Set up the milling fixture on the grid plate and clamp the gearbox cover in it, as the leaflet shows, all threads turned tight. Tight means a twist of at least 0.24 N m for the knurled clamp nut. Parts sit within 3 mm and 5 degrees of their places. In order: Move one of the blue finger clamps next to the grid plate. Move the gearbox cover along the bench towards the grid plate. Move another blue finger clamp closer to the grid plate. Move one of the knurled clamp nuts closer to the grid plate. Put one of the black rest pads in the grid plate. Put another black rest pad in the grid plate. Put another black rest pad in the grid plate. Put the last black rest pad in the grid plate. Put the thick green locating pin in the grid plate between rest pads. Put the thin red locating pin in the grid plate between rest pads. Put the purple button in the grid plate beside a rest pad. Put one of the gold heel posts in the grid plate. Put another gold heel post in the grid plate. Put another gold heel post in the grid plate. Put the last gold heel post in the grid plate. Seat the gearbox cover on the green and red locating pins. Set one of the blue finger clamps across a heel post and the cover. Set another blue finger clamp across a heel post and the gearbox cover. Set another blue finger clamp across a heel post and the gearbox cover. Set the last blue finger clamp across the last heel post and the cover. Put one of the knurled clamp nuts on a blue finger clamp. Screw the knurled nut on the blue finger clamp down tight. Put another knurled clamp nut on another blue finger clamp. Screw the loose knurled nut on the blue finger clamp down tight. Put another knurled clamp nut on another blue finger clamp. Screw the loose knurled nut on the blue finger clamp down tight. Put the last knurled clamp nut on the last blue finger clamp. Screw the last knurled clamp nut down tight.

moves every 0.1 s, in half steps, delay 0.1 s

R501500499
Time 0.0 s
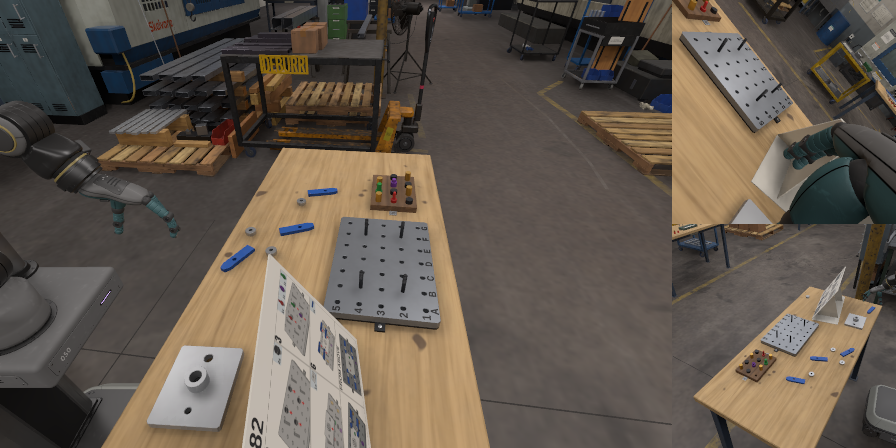C538 R414589365500600500600500499081t513490603i518589604m503590605e310548359

R501506489t500506501i500494501m500494500
R500516473500502500500t500511501i500489501m500488500
R498532448500506500500t500511501i500488501m500488500
R497548422500508500500t500512500i500489500m500488500
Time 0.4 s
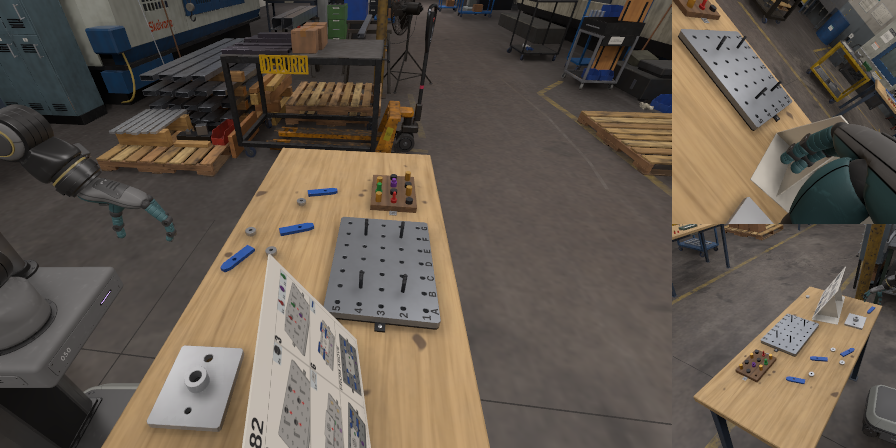C538 R414590362500600500600500498071t513497605i518580606m503581605e310548359

R498562402500510500500t500511500i500489500m500488500
R495570391500510500500t500505500i500498500m500498500
R496572385500510500500t501519498i500488499m500493499
R494574384500510500500t500504500i500497500m500496500
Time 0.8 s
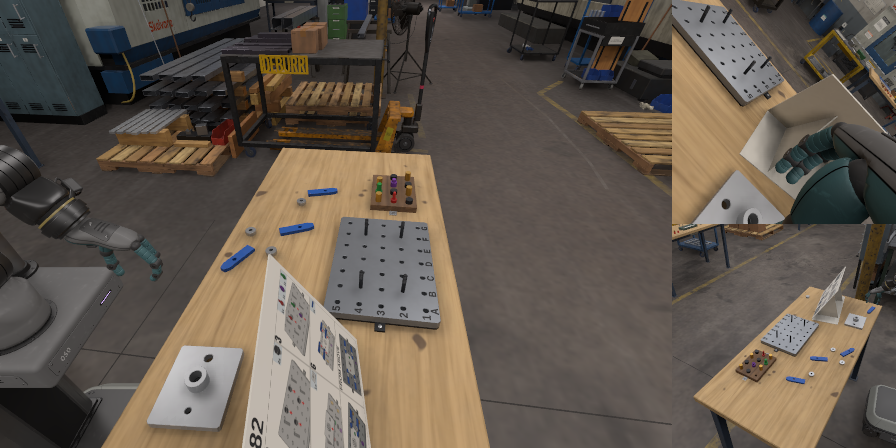C538 R413600347500600500600500493051t513508605i518571606m503572605e310548359

R494574384500512500500t501512499i500491499m500493499
R494574384500512500500t500495500i500502500m500499500
R494574384499512501500
R496574382499512501500
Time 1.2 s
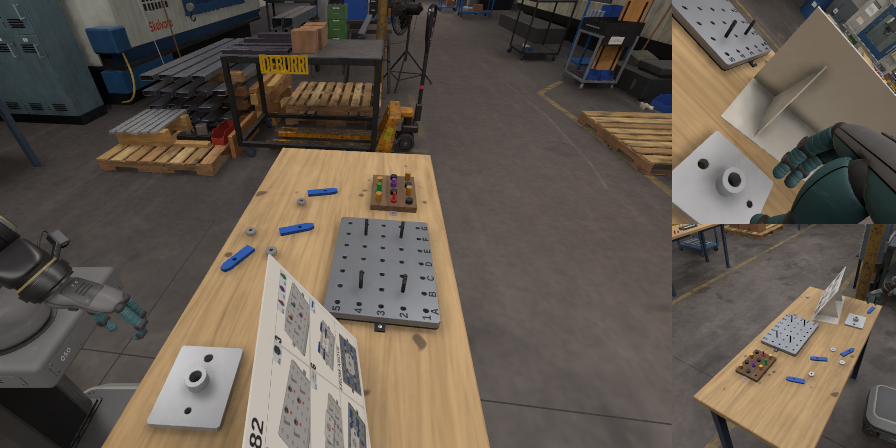C538 R412613327500600501599500486037t513516604i518565605m503566605e315547357

R496572382497512500500
R496572382499512499500
R493574382499510499500
R494576384499510499500
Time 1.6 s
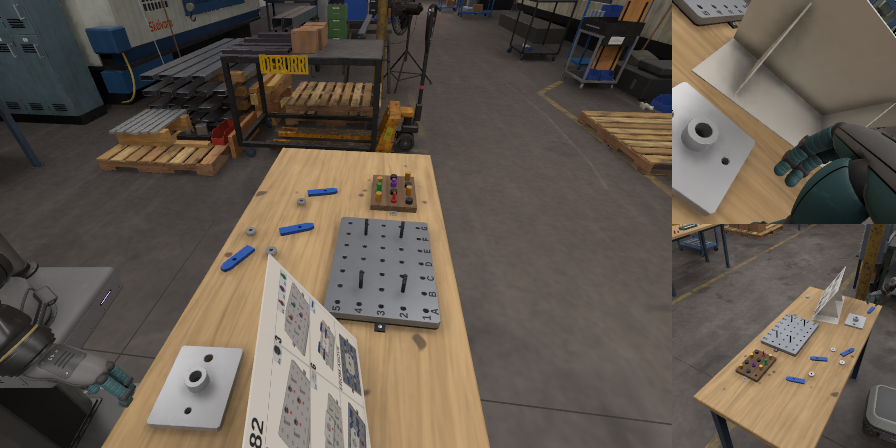C538 R411625308500600501598500480043t513512604i518567605m503567605e327547356

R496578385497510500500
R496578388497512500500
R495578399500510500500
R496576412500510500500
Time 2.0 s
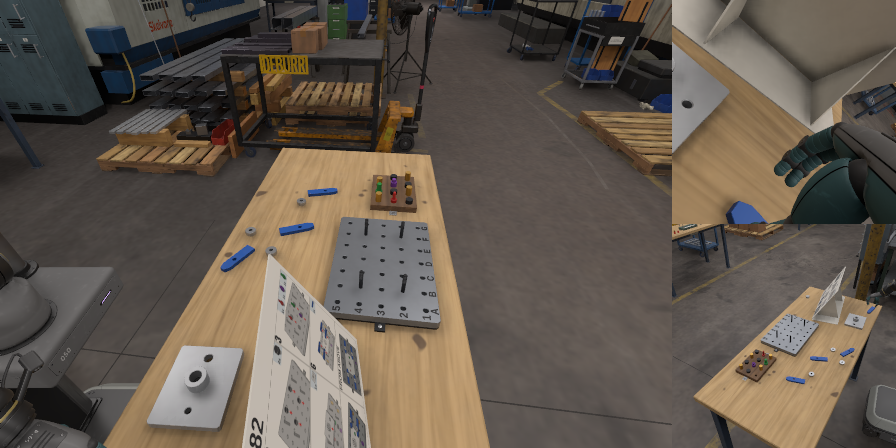C538 R410638289500600500597500474043t513512604i518567605m503567605e345552351

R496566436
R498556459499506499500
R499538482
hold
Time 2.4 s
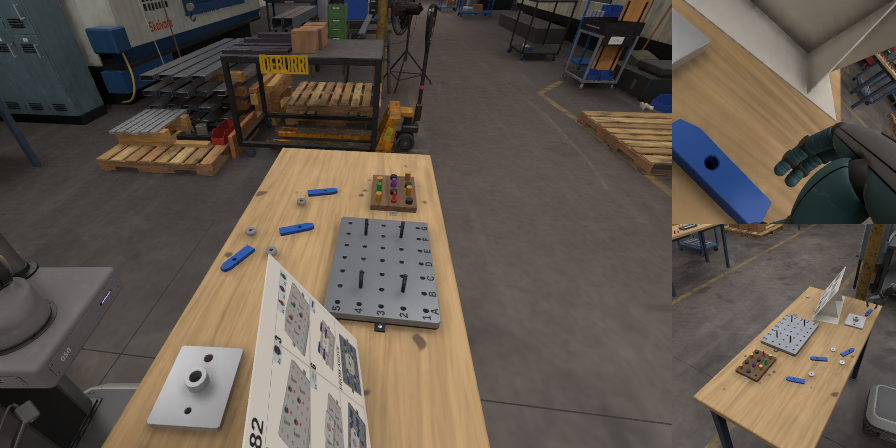C538 R410649278500600501595500470043t513512604i518567605m503567605e355559343

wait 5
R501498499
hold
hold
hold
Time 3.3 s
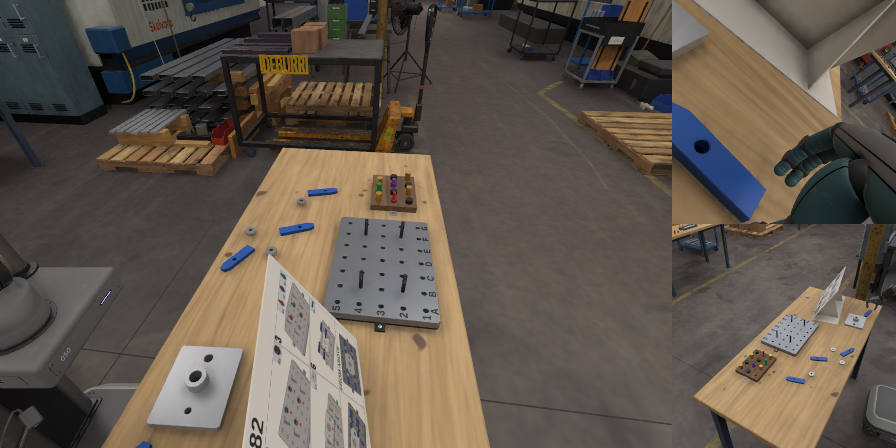C538 R410650278500600500595500469043t513512604i518567605m503567605e356560342

R505494514
R508490533
R514486555
R516488569
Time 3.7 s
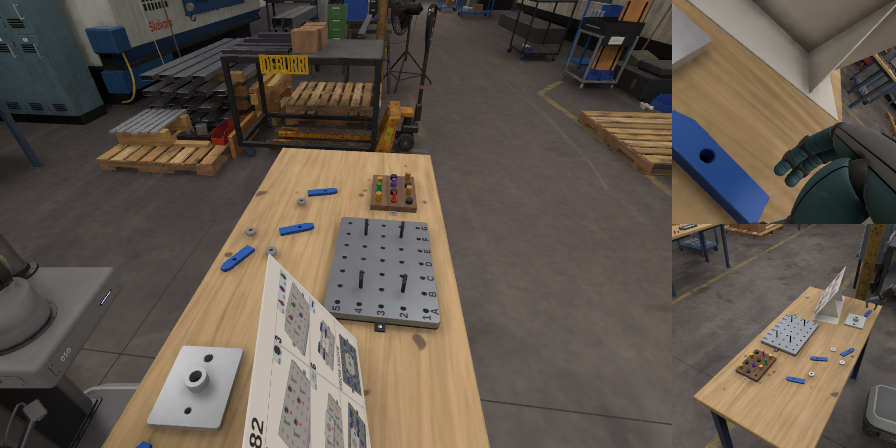C538 R411649281500600500595500469043t513512604i518567605m503567605e355559343

R517498563500502500500
R512508549
R506510527
hold
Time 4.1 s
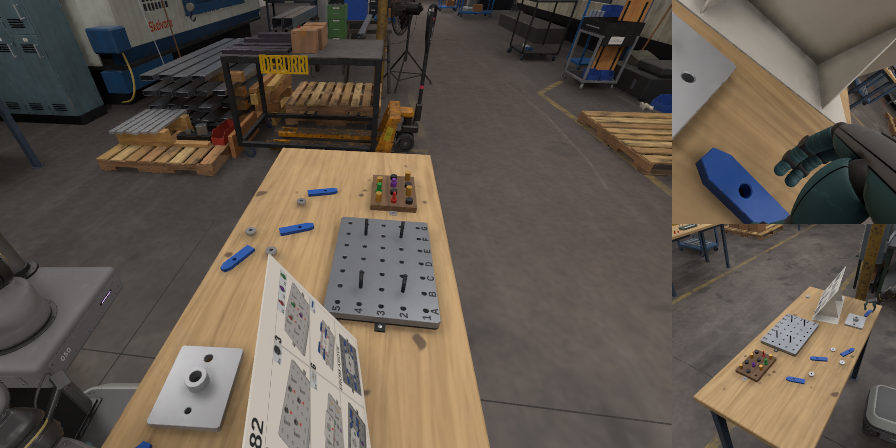C538 R413649291500600500595500469043t513512604i518567605m503567605e352556348

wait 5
R501500499
hold
hold
R500508500
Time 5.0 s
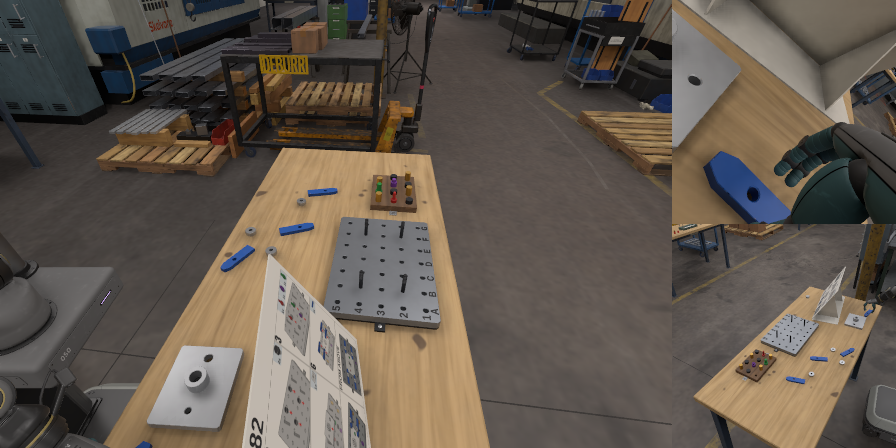C538 R413650291500600500595500469043t513512604i518567605m503567605e352556348

R500516500
R500524500
R500522500
R500516500
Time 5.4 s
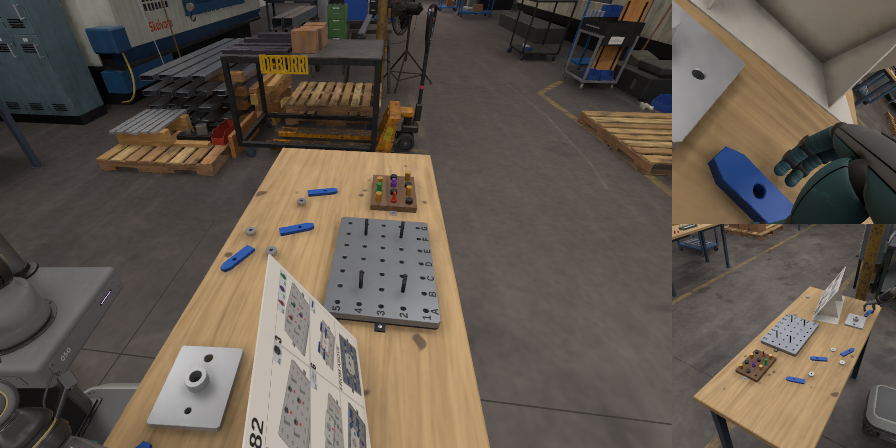C538 R413652291500600500595500469043t513512604i518567605m503567605e353556347

hold
hold
Rt500503500i500497500m500498500
Rt500505500i500495500m500496500
Ri500495500m500496500
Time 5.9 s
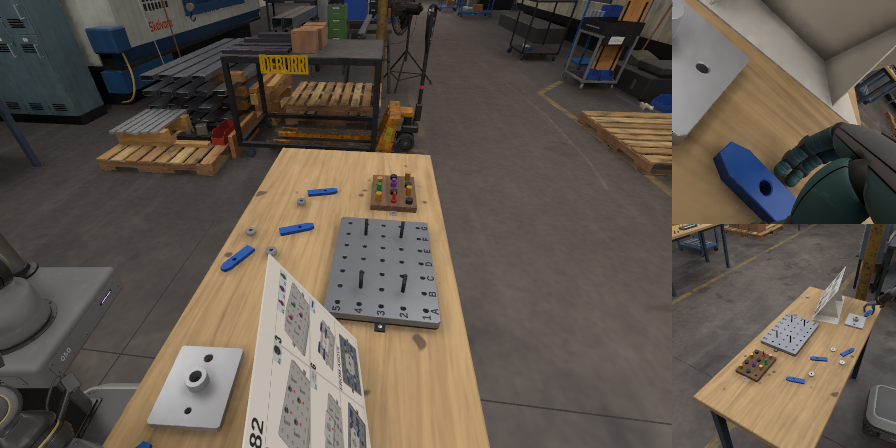C538 R413654291500600500595500469041t513513604i518566605m503566605e353557347

Rt500504500i500495500m500496500
Rt500504500i500495500m500496500
Ri500495500m500496500
Rt500503500i500495500m500496500
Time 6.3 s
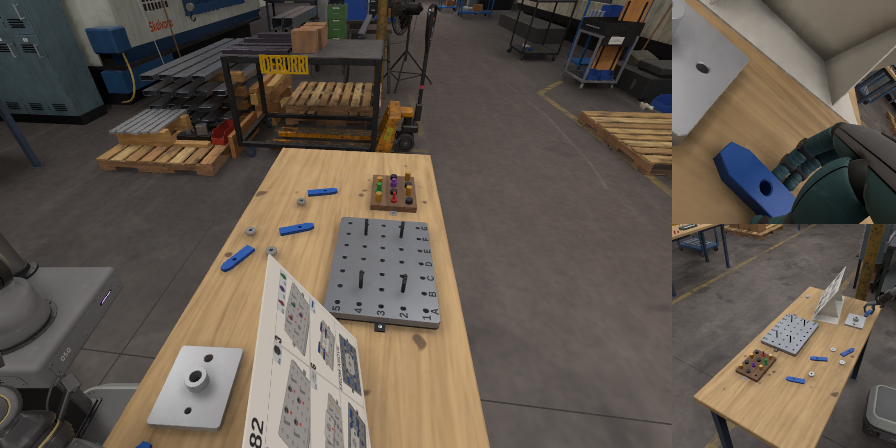C538 R413654291500600500595500469031t513517604i518560605m504562605e353557347

Rt499503500i500499500m500496500
Rm500496501
Rt500499500i500501500m500496500
Rt500503499i500496499m500500499
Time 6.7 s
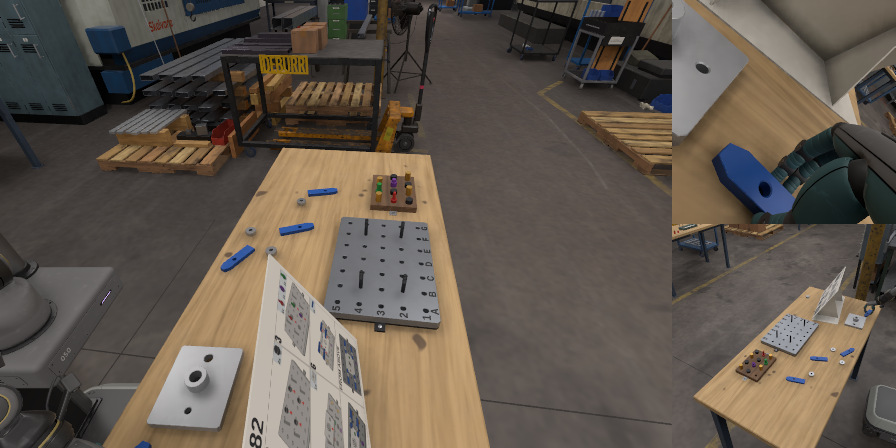C538 R413654291500600500595500469026t513519604i518558606m504557606e353557347

Rt501509498i500493498m500499498
Rt501514497i500490498m500497499
Rm500496499
R503496500
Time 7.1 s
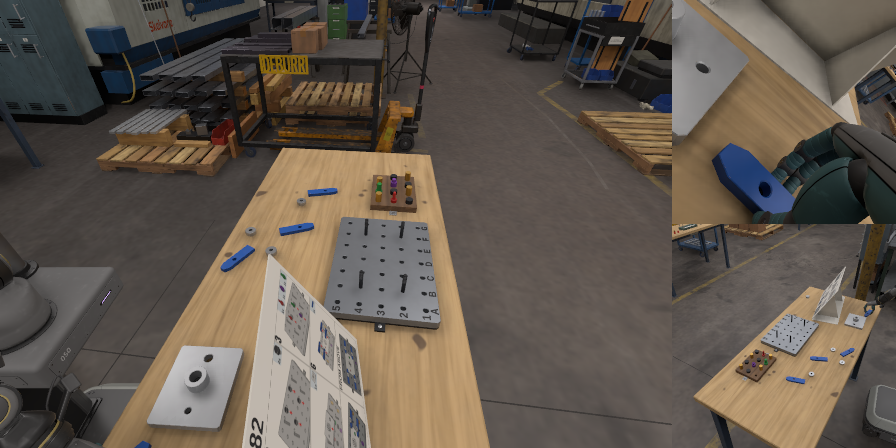C538 R413654291500600500595500469024t513520604i518556605m503557605e353557347

R501480501t501513497
R503460506501498501500
R504432526
R507416550500496500500
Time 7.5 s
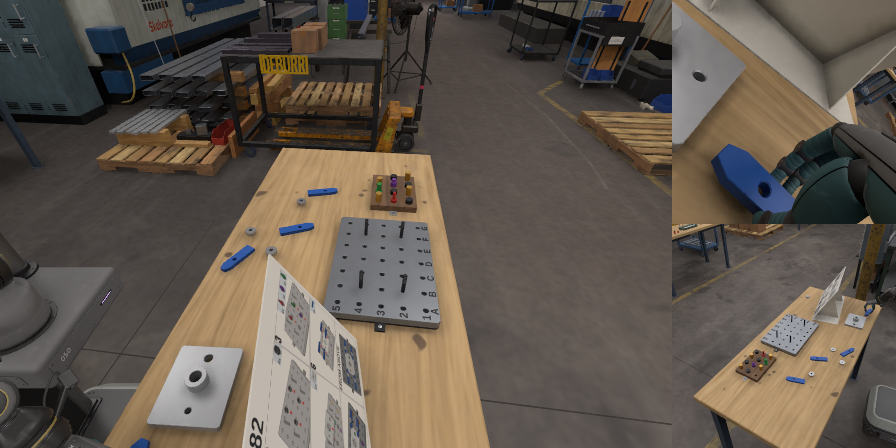C538 R413650292500600500595500469024t513520604i518556606m503557605e352556348

R512424581500496500500
R514444608500494500500
R519470626500494500500
R520488633500494500500
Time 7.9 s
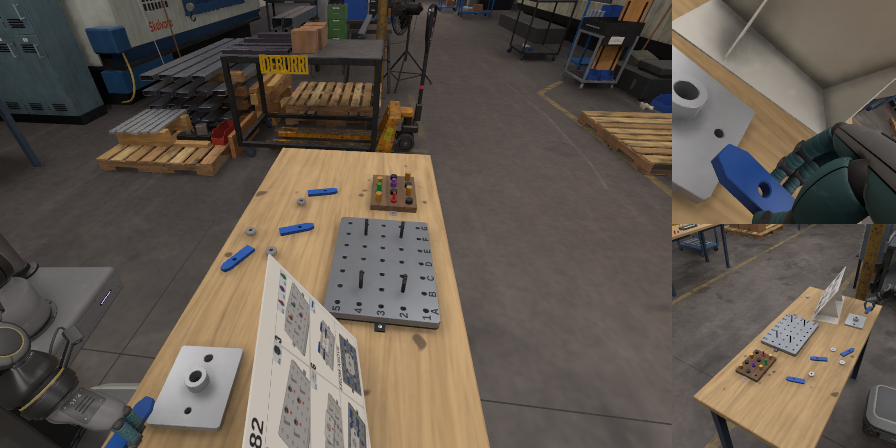C538 R415638309500600500596500472024t513520604i518556606m503557605e339550356

R525502634500494500500
R532508633
R540512631503494500500
R549512628503494500500
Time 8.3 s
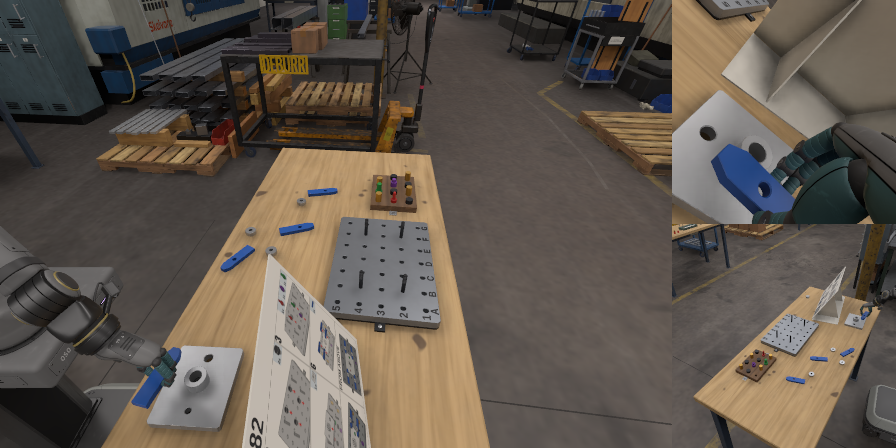C538 R419639328500600500597500475024t513520604i518556606m503557605e335548359

R559512622
R569512618500496500500e548518562
R579512612500494500500e560526570
R588512606
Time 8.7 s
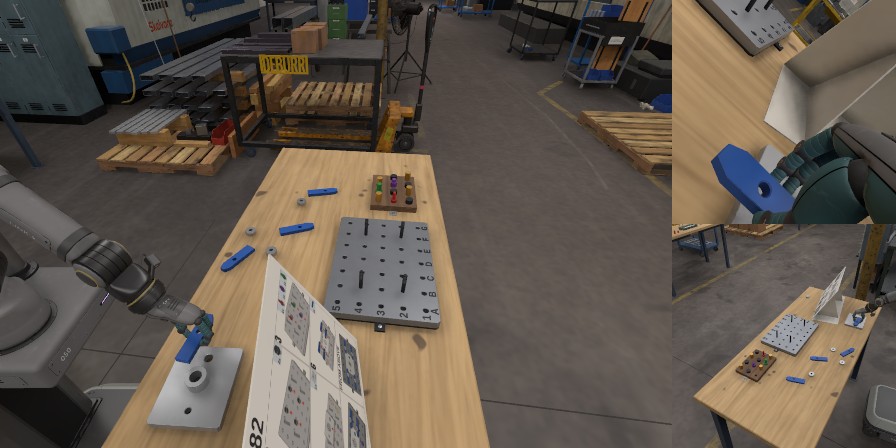C538 R429642348499600500597501478024t513520604i518556606m503557605e340550365

R597510595501494499500
R605512589501494499500
R611512581501494499500
R615514574501494499500
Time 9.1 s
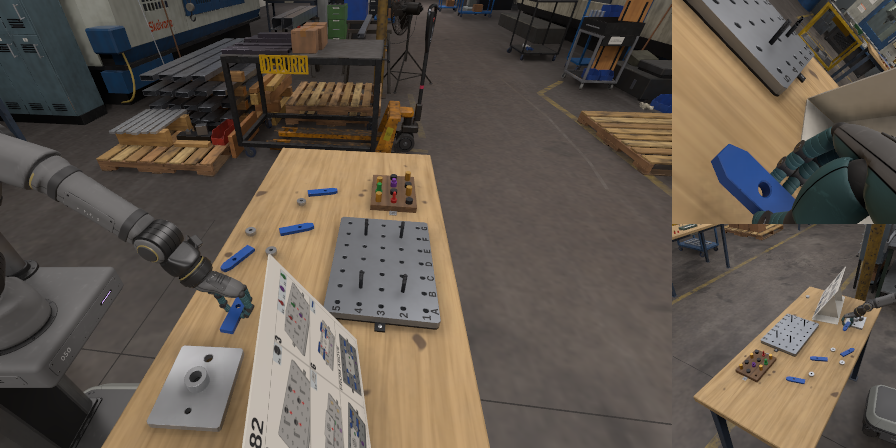C538 R445644365499600500598501481024t513520604i518556606m503557605e351556377

R617516567
R616518562501496499500
R605524556501496499500
R587530545501496499500
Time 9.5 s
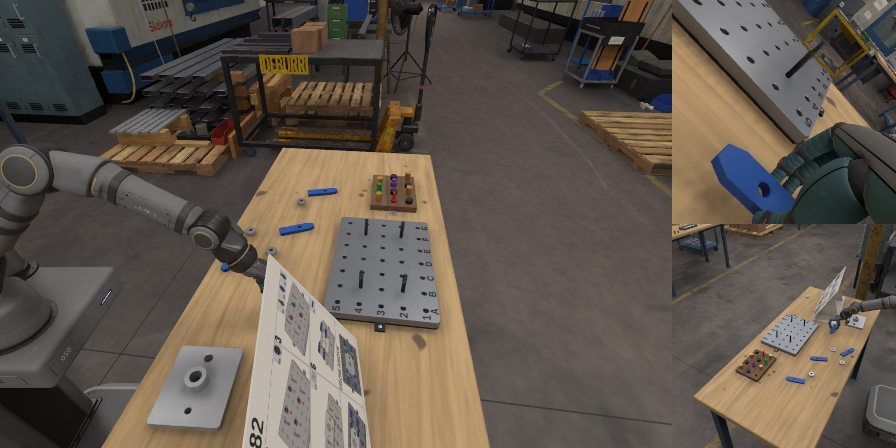C538 R465647377499600500599501484024t513520604i518556606m503557605e365569384

R559536530500496497500t502513497i499491497
R535534514
R517524504
hold
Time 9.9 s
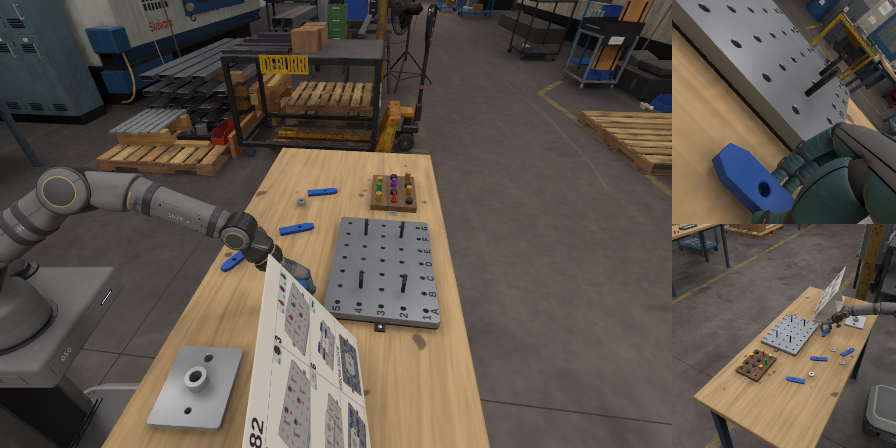C538 R475653382500600500599500486023t513520604i518556605m503557605e374582385

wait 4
R500500497t501506499i500495499m500498500
Rt499500500i500499500m500499500
Rt500499500i500501500m500501500
R499500499t500499500i500502500m500502500
Rt500498500i500503500m500503500
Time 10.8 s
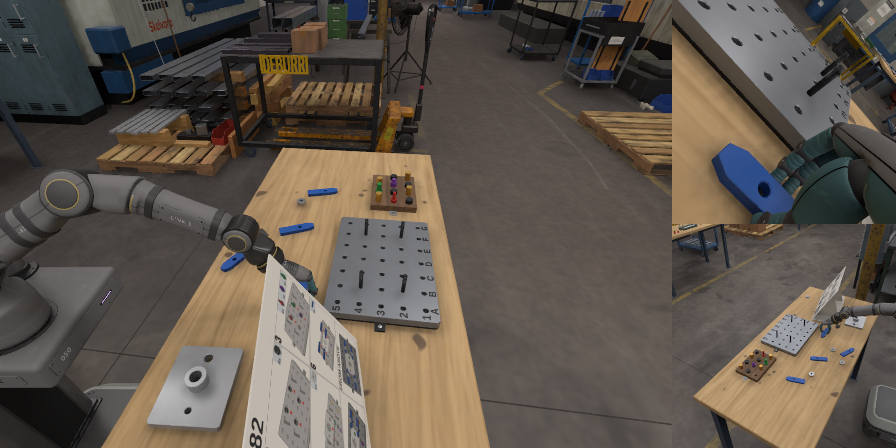C538 R475654382500600500599500486026t513518604i518557605m503557605e374582385

Rt500498500i500503500m500503500
Rt500493500i500509500m500508500
Rt500494500
hold
hold
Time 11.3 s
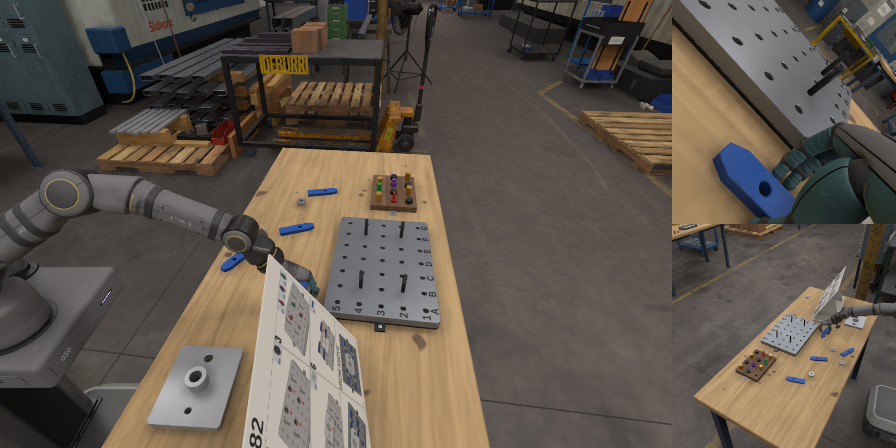C538 R475654382500600500599500486039t513513604i518565606m503565605e374582385

Rm500501500
hold
R499488499t500495500i500504500m500505500
R494468497i500505500m500506500
R475450493t500495500
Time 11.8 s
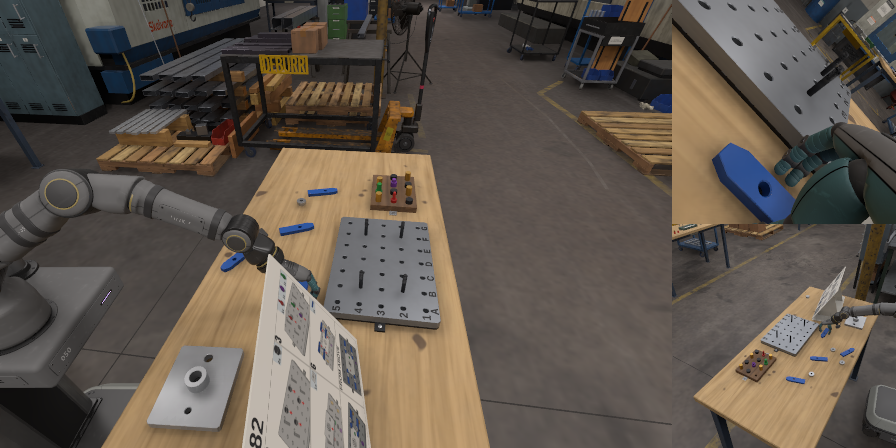C538 R475652382500600500599500486049t513508604i518570606m503570605e374581385

R441438486
R406442477
R378456470
R364470464
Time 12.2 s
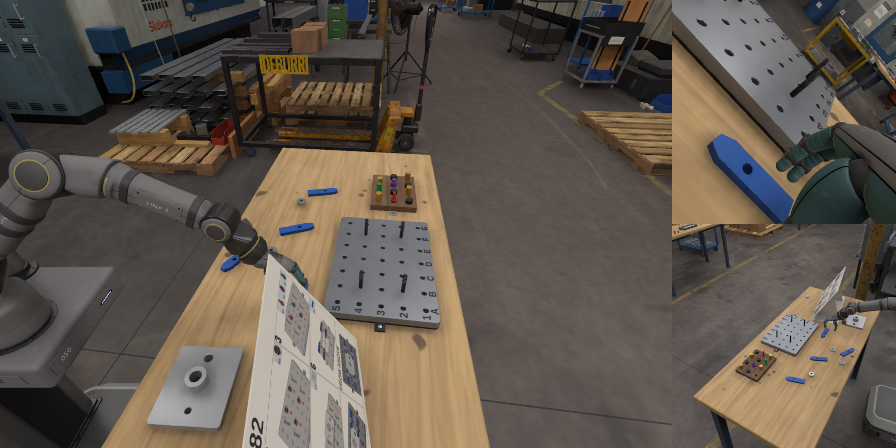C538 R465644380501600500599499486054t513506604i518572605m503573605e367572385

R362480455
R369486438
R384488416
R407488395
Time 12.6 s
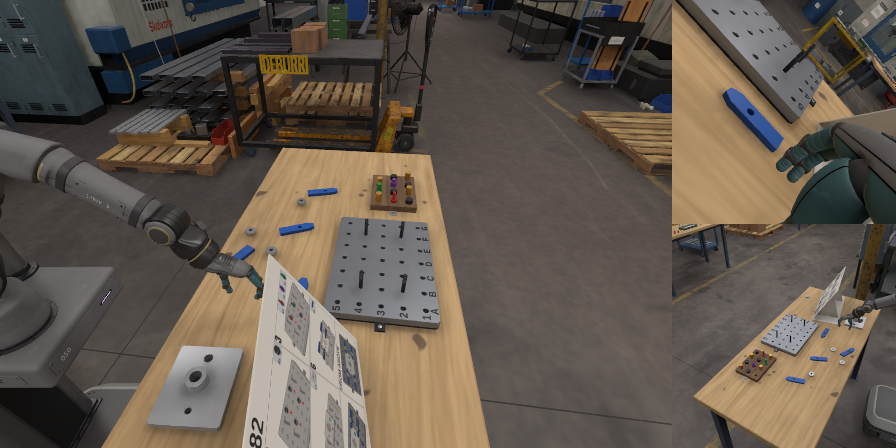C538 R443640372501600500599499486054t513506604i518572605m503573605e350556380

R435488375
R460488361
R480490356
R491498359
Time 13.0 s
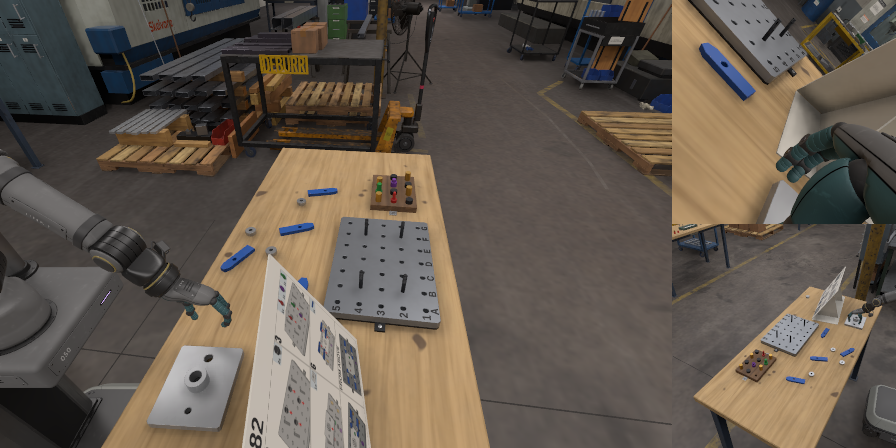C538 R432638348500600500599500486054t513506604i518572605m503573605e341550365

R498506370
R500518395e534512475
R501528429
R500528462
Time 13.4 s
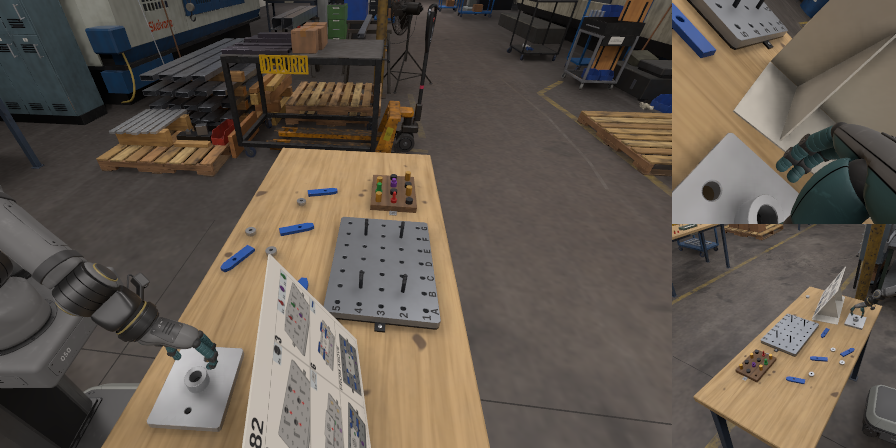C538 R432639331500600501599500486054t513506604i518572605m503573605e344551360

R499520484
hold
hold
hold
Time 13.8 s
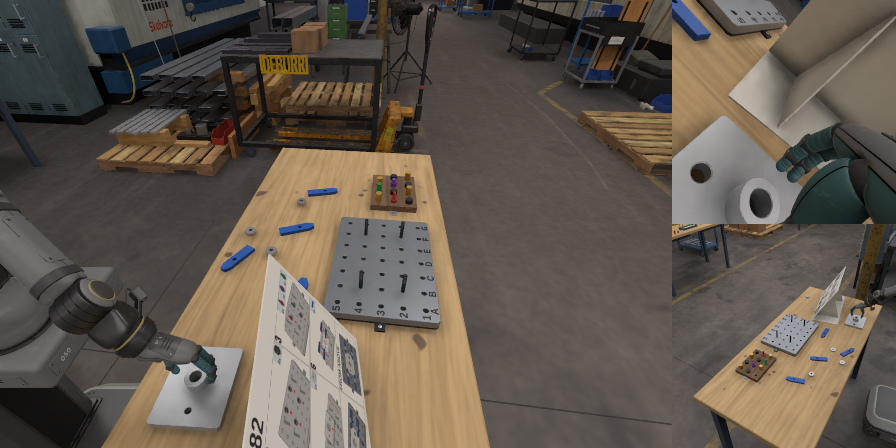C538 R431643328500600500599500486054t513506604i518572605m503573605e347552359

R500512500
R500524500
R500534500
R500534500
R501524501
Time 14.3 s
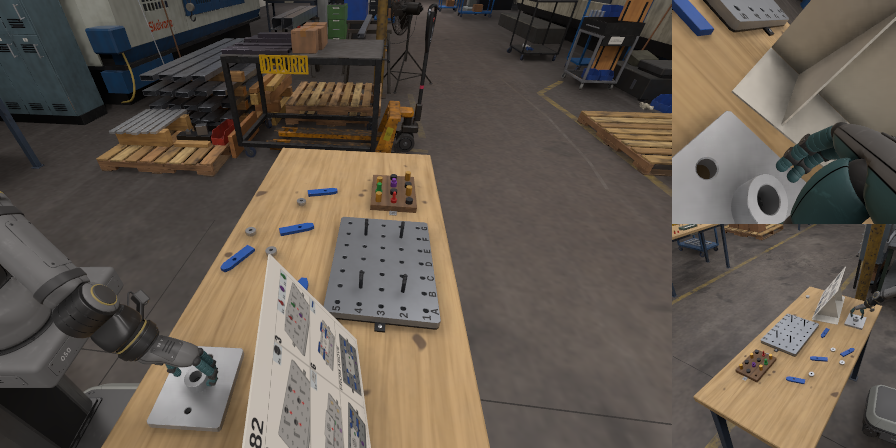C538 R431646328500600500599500486054t513506604i518572605m503573605e349553358

R500512500499500501500
hold
Rt500504500i500498500m500497500
Rt500506500i500495500m500495500
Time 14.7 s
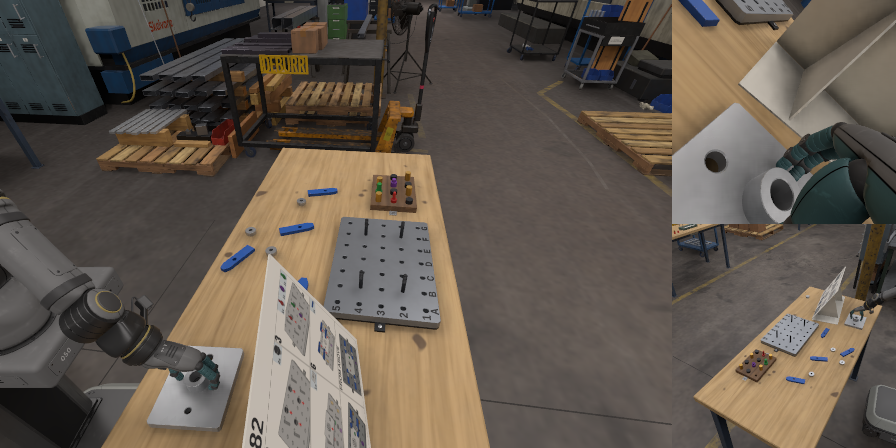C538 R431649328500600500599500486054t513506604i518572605m503573605e350554357

Rm500495500
Rt500505500i500495500m500495500
Rt500504500i500495500m500495500
Rt500504500i500495500m500495500
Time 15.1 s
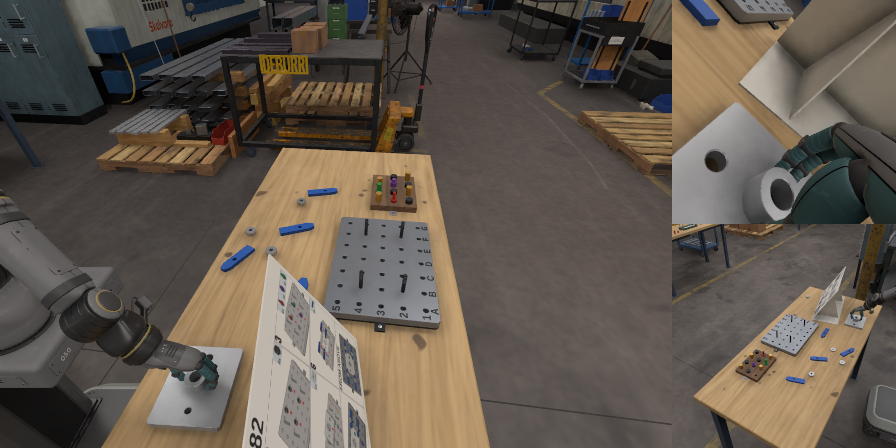C538 R431649328500600500599500486042t513512604i518566605m503567605e350554357

Rt500504500i500495500m500495500
Rt499504500i500499500m500495500
Rt499500500i500499500m500499500
Rt501515497i499489498m500496499
Rt503530491i499479494m500490497
Rt504539483i499473490m501486495
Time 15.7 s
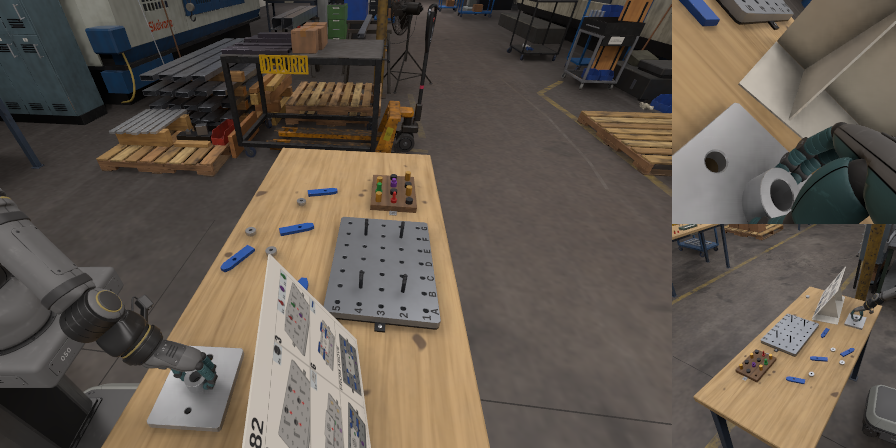C538 R431649328500600500599500486033t513517604i518562605m503562605e350554357

R500496500t504538484
R497482506t504539483i499472490m501484495
R492466518
R475458547501498499500
R457460577
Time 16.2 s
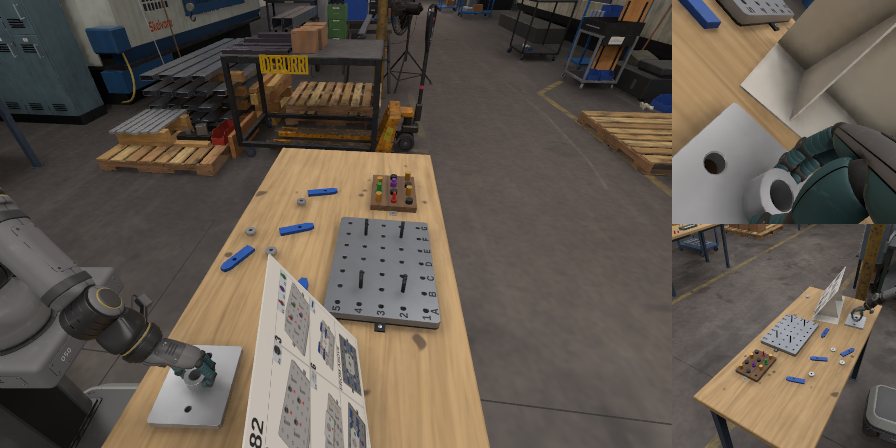C538 R431647329499600500599501486031t513517605i519561605m504561606e349553358

R444466599
R444478608500498500500
R458486611
R479494614t506540482i497474490m500485494
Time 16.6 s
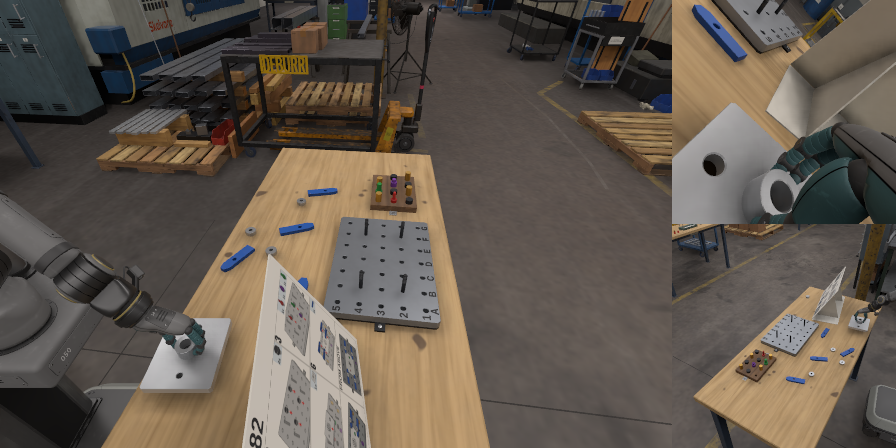C538 R423642344500600500599500487031t512517605i520560605m504561606e336548361

R510494612
R547494609500498500500
R580494597
R603498584501498499500
